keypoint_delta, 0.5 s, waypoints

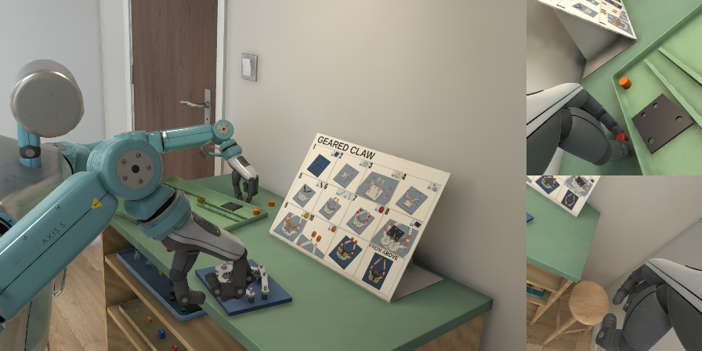R -49 367 597, 0 100 0, 96 0 27, 8, tips 18 30 107, 18 63 108, 6 43 74. L -33 559 1519, 0 100 0, -85 0 53, 2, tips 15 -34 124, 16 -57 125, 6 -44 69. Base. Camera 574, 1 30 95, 100 -5 0

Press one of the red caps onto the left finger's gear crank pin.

R500500500t500499500i500500500m500500500 L500477500504499498496499503t502488496i502511496m500500495 B500500500
